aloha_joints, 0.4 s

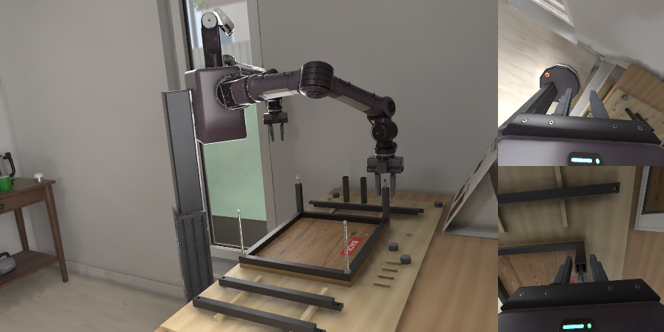R joints 100 57 -125 80 -66 10 -110, 505 -419 140, -1 -1 -100, 68 -74 0, 34. L joints 131 56 -130 131 -73 14 45, 370 229 270, 0 0 -100, 91 -41 0, 34. Torso joints 858. Base. Camera -299 -1605 564, 27 94 -21, 95 -29 -9
[2.293, 0.976, -2.263, 2.284, -1.267, 0.241, 0.788, 0.30, 1.749, 1.002, -2.175, 1.393, -1.147, 0.169, -1.917, 0.31, 0.858, 0.000, 0.000, 0.000]

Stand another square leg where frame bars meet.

[2.294, 0.977, -2.263, 2.286, -1.268, 0.241, 0.789, 0.30, 1.775, 1.013, -2.169, 1.408, -1.175, 0.171, -1.918, 0.30, 0.858, 0.000, 0.000, 0.000]
